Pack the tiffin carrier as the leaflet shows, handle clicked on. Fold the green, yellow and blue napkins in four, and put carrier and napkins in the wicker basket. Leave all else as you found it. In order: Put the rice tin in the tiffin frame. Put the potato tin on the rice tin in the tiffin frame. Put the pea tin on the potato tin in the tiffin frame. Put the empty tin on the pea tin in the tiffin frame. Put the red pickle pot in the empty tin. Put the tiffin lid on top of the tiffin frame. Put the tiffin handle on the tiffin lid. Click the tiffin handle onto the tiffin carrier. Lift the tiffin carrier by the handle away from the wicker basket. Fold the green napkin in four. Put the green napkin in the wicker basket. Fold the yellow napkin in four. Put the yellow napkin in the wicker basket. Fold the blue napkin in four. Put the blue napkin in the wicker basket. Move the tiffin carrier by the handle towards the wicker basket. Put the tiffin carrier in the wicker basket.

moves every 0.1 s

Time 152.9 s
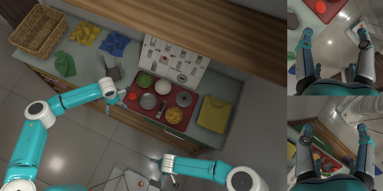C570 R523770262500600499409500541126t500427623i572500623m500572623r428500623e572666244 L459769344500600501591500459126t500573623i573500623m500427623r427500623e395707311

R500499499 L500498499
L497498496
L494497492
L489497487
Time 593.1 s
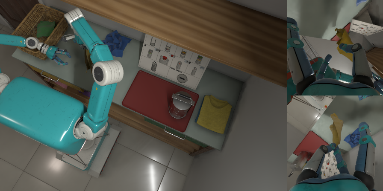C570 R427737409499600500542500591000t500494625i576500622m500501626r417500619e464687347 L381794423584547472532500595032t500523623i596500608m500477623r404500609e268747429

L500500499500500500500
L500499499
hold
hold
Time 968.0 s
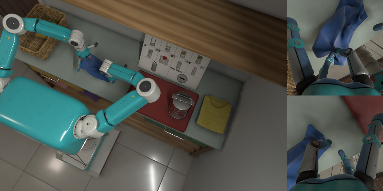C570 R455806397506598517466518408028t500479623i595500609m500521623r405500609e505730344 L411794425502600500591498458001t500506622i596500608m500492622r404500609e341718431

L500482498500500501500
L499482498
L498482497501500501500
L498482497
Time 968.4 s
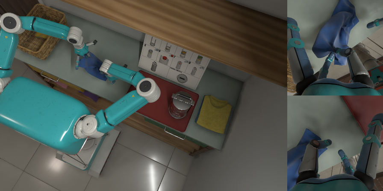C570 R455806397506598517466518408028t500479623i595500609m500521623r405500609e505730344 L410786425501600500591500458001t500506622i596500608m500492622r404500609e340714429

L497482497
L496483498501501500500
L496483498e495489495
L496482498500501500500
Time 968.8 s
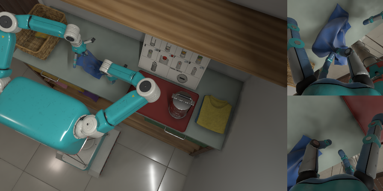C570 R455806397506598517466518408028t500479623i595500609m500521623r405500609e505730344 L409779424500600501590500457001t500506622i596500608m500492622r404500609e338710428

L495482498500501500500
L494483498501502500500
L494483498
L495482498501501500500
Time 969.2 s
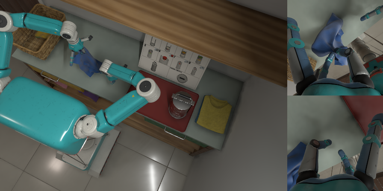C570 R455806397506598517466518408028t500479623i595500609m500521623r405500609e505730344 L407772424500600502589500455001t500506622i596500608m500492622r404500609e335707426

L494483498501501500500
L494483498500502500500
L494483498500502499500
L494483498501501499500
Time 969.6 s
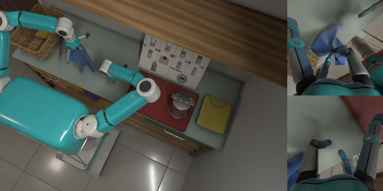C570 R455806397506598517466518408028t500479623i595500609m500521623r405500609e505730344 L405765423501600503588500453001t500506622i596500608m500492622r404500609e332704425

L494483499501502500500
L494483499501502500500
L493484500501502500500
L492484501501503500500
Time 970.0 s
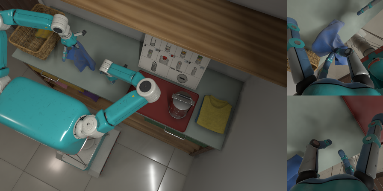C570 R455806397506598517466518408028t500479623i595500609m500521623r405500609e505730344 L402759423502600504587500451001t500506622i596500608m500492622r404500609e329702424

L492484502501503500500
L492484502501503500500
L491484502501504500500e491494496
L491484502501504500500e491494496
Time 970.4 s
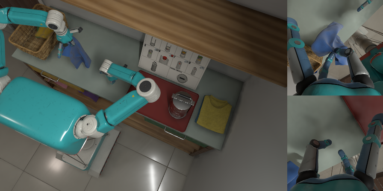C570 R455806397506598517466518408028t500479623i595500609m500521623r405500609e505730344 L398752425502600505584501446001t500506622i596500608m500492622r404500609e325699423

L492484502501503500500e491495497
L492485502501503500500
L493487502500503500500
L494488501500503500500
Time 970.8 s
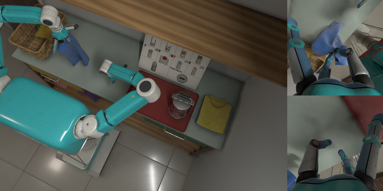C570 R455806397506598517466518408028t500479623i595500609m500521623r405500609e505730344 L395746426502600506582502442001t500506622i596500608m500492622r404500609e322698422

L495491501
L496493500501501500500
hold
hold
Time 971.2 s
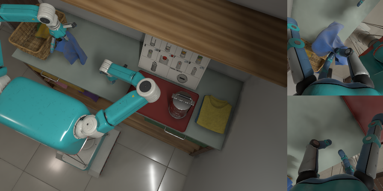C570 R455806397506598517466518408028t500479623i595500609m500521623r405500609e505730344 L394744426503600507580502440001t500506622i596500608m500492622r404500609e320697422

hold
hold
hold
hold
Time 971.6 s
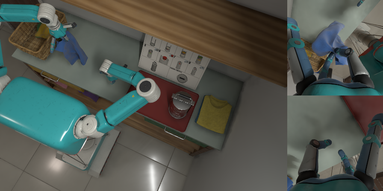C570 R455806397506598517466518408028t500479623i595500609m500521623r405500609e505730344 L394744426503600507580502441001t500506622i596500608m500492622r404500609e320697422

hold
hold
hold
hold
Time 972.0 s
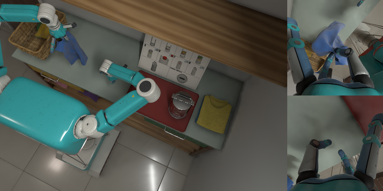C570 R455806397506598517466518408028t500479623i595500609m500521623r405500609e505730344 L394744426503600507580502441001t500506622i596500608m500492622r404500609e320697422

hold
hold
hold
hold
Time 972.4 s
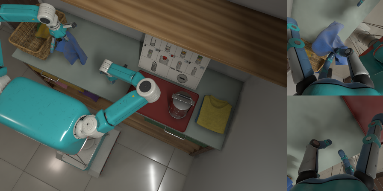C570 R455806397506598517466518408028t500479623i595500609m500521623r405500609e505730344 L394744426503600507580502441001t500506622i596500608m500492622r404500609e320697422

hold
hold
hold
hold
hold
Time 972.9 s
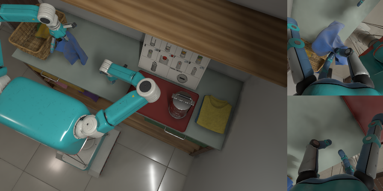C570 R455806397506598517466518408028t500479623i595500609m500521623r405500609e505730344 L394744426503600507580502441001t500506622i596500608m500492622r404500609e320697422

hold
hold
hold
hold
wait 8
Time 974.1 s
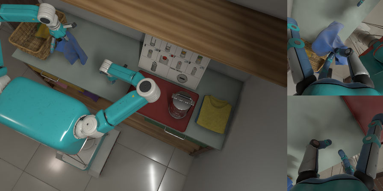C570 R455806397506598517466518408028t500479623i595500609m500521623r405500609e505730344 L394744426503600507580502441001t500506622i596500608m500492622r404500609e320697422

L486498505
L480498508
L507499496
L535499484
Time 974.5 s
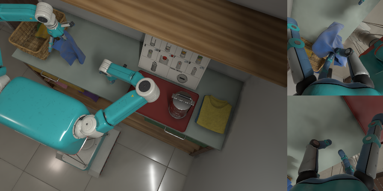C570 R454806397506598517466518408028t500479623i595500609m500521623r405500609e505730344 L394744426503600507580502441001t500506622i596500608m500492622r404500609e318698423

L511499494e507498497
L472498511e471500502
L487498504e491500501
R498498500500500500500 L528499486e529498495
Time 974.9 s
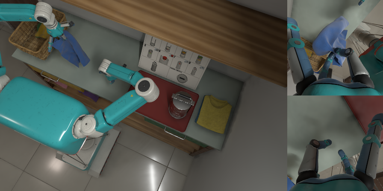C570 R453806397506598517466518408028t500479623i595500609m500521623r405500609e505730344 L393744427503600507580501441001t500506622i596500608m500492622r404500609e318697422

L526499488
L492499503
L477499508
hold
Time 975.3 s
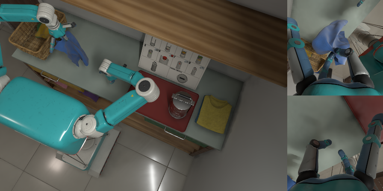C570 R454806397506598517466518408028t500479623i595500609m500521623r405500609e505730344 L393744427503600507580502441001t500506622i596500608m500492622r404500609e320697422

hold
hold
hold
hold
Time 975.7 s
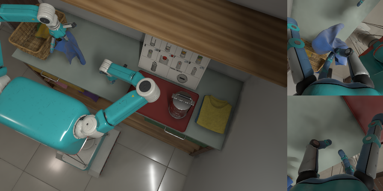C570 R454806397506598517466518408028t500479623i595500609m500521623r405500609e505730344 L393744426503600507580502441001t500506622i596500608m500492622r404500609e320697422

hold
hold
hold
hold
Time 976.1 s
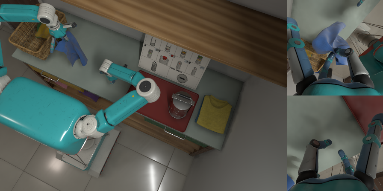C570 R454806397506598517466518408028t500479623i595500609m500521623r405500609e505730344 L394744426503600507580502441001t500506622i596500608m500492622r404500609e320697422

hold
hold
hold
hold
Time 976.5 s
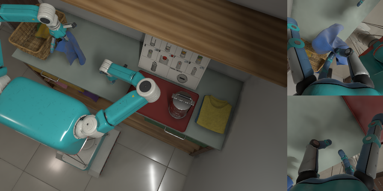C570 R454806397506598517466518408028t500479623i595500609m500521623r405500609e505730344 L394744426503600507580502441001t500506622i596500608m500492622r404500609e320697422

hold
hold
hold
hold
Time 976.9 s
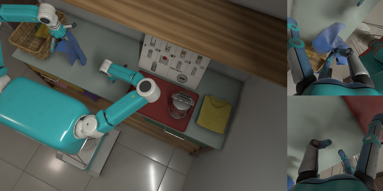C570 R454806397506598517466518408028t500479623i595500609m500521623r405500609e505730345 L394744426503600507580502441001t500506622i596500608m500492622r404500609e320697422

hold
hold
L499501499
L498505499
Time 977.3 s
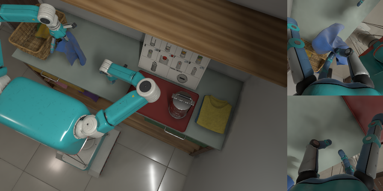C570 R454806397506598517466518408028t500479623i595500609m500521623r405500609e505730344 L393745426503600507580502441001t500506622i596500608m500492622r404500609e320697422

L496509499500501500500
L495511499
L494513499500501499500
L494515498
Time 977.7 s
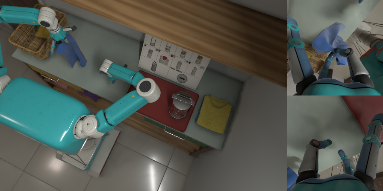C570 R454806397506598517466518408028t500479623i595500609m500521623r405500609e505730344 L391751426503600507580501439000t500506622i596500608m500492622r404500609e318699424

L494516498500501500500
L494516498
L494515498
L494515498499501500500e495503503
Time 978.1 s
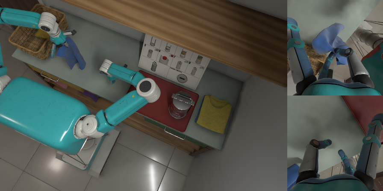C570 R454806397506598517466518408028t500479623i595500609m500521623r405500609e505730344 L389758426503600507579502439000t500506622i596500608m500492622r404500609e315702426

L494515499
L494516499500501500500
L496516499
L498515500500501500500
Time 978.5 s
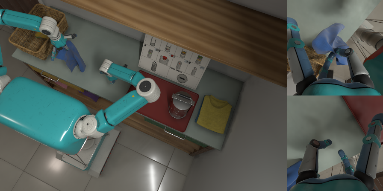C570 R454806397506598517466518408028t500479623i595500609m500521623r405500609e505730345 L387765426503600506578501438000t500506622i596500608m500492622r404500609e314704428

L501514502500502500500
L503515503
L505514504500501500500
L507513505500501500500
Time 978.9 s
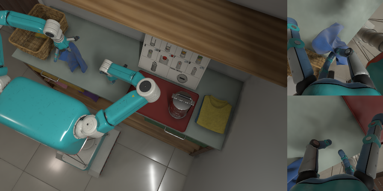C570 R454806397506598517466518408028t500479623i595500609m500521623r405500609e505730345 L389772428503600506577501436000t500506622i596500608m500492622r404500609e316707430

L508511507500502500500
L509508508
L510505509
L510502511
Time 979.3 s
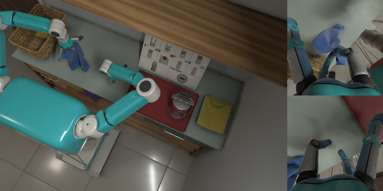C570 R454806397506598517466518408028t500479623i595500609m500521623r405500609e505730345 L393776432503600506576501435000t500506622i596500608m500492622r404500609e320710432

L511500512
L511499513e511502500
L512499512
L512499512501500499500
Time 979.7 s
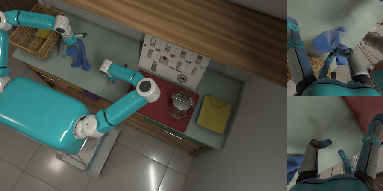C570 R454806397506598517466518408028t500479623i595500609m500521623r405500609e505730345 L399776437503600506576501435000t500506622i596500608m500492622r404500609e325711432

L512499512
L511499513
L511499513
L511499513
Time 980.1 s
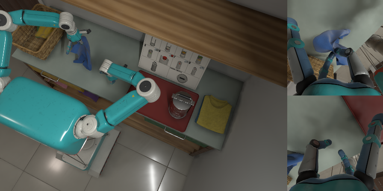C570 R454806397506598517466518408028t500479623i595500609m500521623r405500609e505730345 L404776443504600506576501435000t500506622i596500608m500492622r404500609e330714432

L512499512
L512499512
L512499512
L511499512
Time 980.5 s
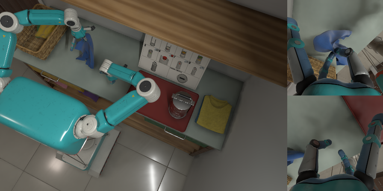C570 R454806397506598517466518408028t500479623i595500609m500521623r405500609e505730345 L409777449504600506576501435000t500506622i596500608m500492622r404500609e336717432

L511499513
L511499512
L510499510
L508498508
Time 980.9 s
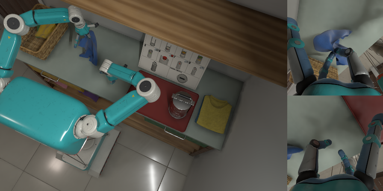C570 R454806397506598517466518408028t500479623i595500609m500521623r405500609e505730345 L414777454504600506576501435000t500506622i596500608m500492622r404500609e342720431

L506498506
L504499504
L502499502
hold
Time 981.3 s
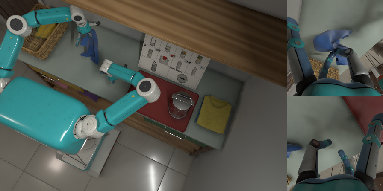C570 R454806397506598517466518408028t500479623i595500609m500521623r405500609e505730345 L415777456504600506576501435000t500506622i596500608m500492622r404500609e344722431

hold
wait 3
L500499500501502500500
L500500501501503501500
L500501502501505501500
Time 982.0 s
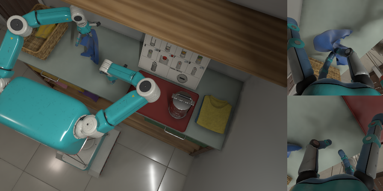C570 R454806397506598517466518408028t500479623i595500609m500521623r405500609e505730345 L416777457503600507574502432000t500506622i596500608m500492622r404500609e345722431

L500502504501506500500
L500502505502507500500
L500502505503508500500
L500502505503508500500
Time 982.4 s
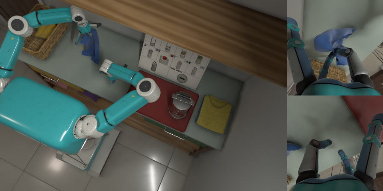C570 R455806397506598517466518408028t500479623i595500609m500521623r405500609e505730345 L416779459504599510566505425000t500506622i596500608m500492622r404500609e345723431

L500502505502508500500
L500502505502509501500
L500502505502509501500
L500502505502508500500
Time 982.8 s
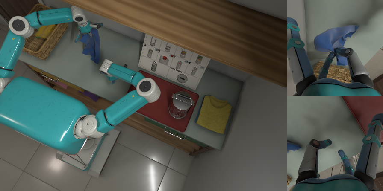C570 R455806397506598517466518408028t500479623i595500609m500521623r405500609e505730345 L416780462504599512555508417000t500506622i596500608m500492622r404500609e345724432

L500503505502508500500
L499503505503508500500
L500502505503508500500
L500502505502508500500
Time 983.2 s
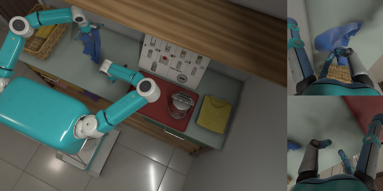C570 R454806397506598517466518408028t500479623i595500609m500521623r405500609e505730345 L416782465506599515545511411000t500506622i596500608m500492622r404500609e345726432

L500502505502509501500
L500502505502509501500
L500502505502508500500
L500503506503508500500
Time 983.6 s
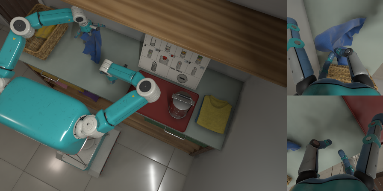C570 R454806397506598517466518408028t500479623i595500609m500521623r405500609e505730345 L416784467507598517533514407000t500506622i596500608m500492622r404500609e345727433

L499503506503508500500
L500504505502508501500
L500504505502508501500
L501506506503508501500
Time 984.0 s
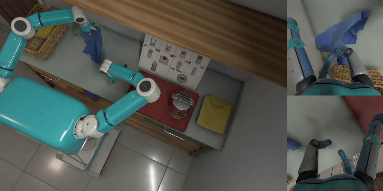C570 R455806397506598517466518408028t500479623i595500609m500521623r405500609e505730345 L417786470508598520521518404000t500506622i596500608m500492622r404500609e345729433

L501507507503508501500
L501508506503508501500
L501507506503508501500
L501508506503508501500
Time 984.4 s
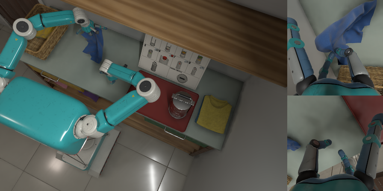C570 R454806397506598517466518408028t500479623i595500609m500521623r405500609e505730345 L417790473509597523509522403000t500506622i596500608m500492622r404500609e345732434

L501508507503508501500
L501508507503508501500
L501508506503508501500
L501508506503508501500
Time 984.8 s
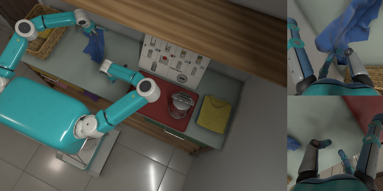C570 R454806397506598517466518408028t500479623i595500609m500521623r405500609e505730345 L418795477510596526497526404000t500506622i596500608m500492622r404500609e346735434

L501508507503508501500
L501508507503508501500
L501508506503508501500
L501508506503508501500
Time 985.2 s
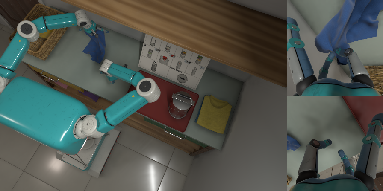C570 R454806397506598517466518408028t500479623i595500609m500521623r405500609e505730345 L419799480512595529485530406000t500506622i596500608m500492622r404500609e347738435

L501509507504508501500
L502509507504508501500
L502510507504507501500
L502511508504507501500
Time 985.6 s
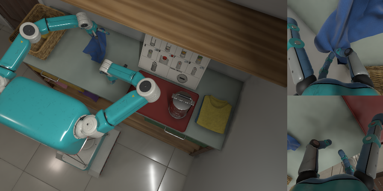C570 R454806397506598517466518408028t500479623i595500609m500521623r405500609e505730345 L420804484514593533474535410000t500506622i596500608m500492622r404500609e348741435

L502512509504506500500
L503513509505506500500
L503514509505506500500
L502513508504505500500
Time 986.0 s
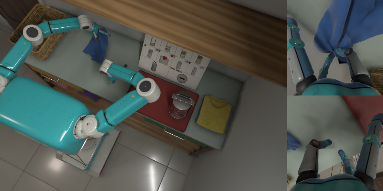C570 R455806397506598517466518408028t500479623i595500609m500521623r405500609e505730345 L421810488517591537466541415000t500506622i596500608m500492622r404500609e349746435

L502510507504504500500
L502507504503503500500
L501504503502502500500
hold
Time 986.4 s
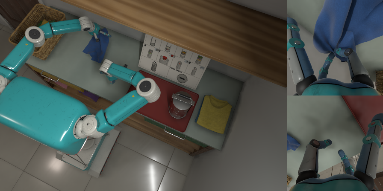C570 R454806397506598517466518408028t500479623i595500609m500521623r405500609e505730345 L422813490518590540462544418000t500506622i596500608m500492622r404500609e350749434

L500499500501500500500
L500498499
hold
hold
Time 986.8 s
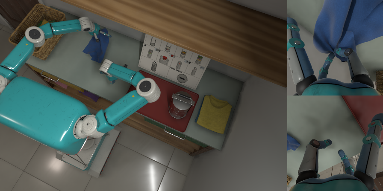C570 R454806397506598517466518408028t500479623i595500609m500521623r405500609e505730345 L422813490518590540462544419000t500506622i596500608m500492622r404500609e350749434

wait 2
R497499502
R494499505501500500500
R491500509502499499500
R489500511503499499500
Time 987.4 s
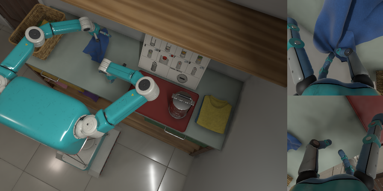C570 R452807399506598518466519408028t500479623i595500609m500521623r405500609e503731347 L422813490518590540462544419000t500506622i596500608m500492622r404500609e350749434

R487500513503499499500
R486500515503499499500
R485500516503499499500
R485500516504498499500
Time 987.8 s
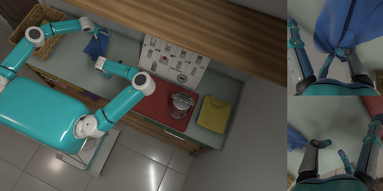C570 R447807406507597522468523408028t500479623i595500609m500521623r405500609e499732354 L422813490518590540462544419000t500506622i596500608m500492622r404500609e350749434

R485501516504498499500e487500515
R485501515503499499500
R485500515503499499500
R485500516504498499500
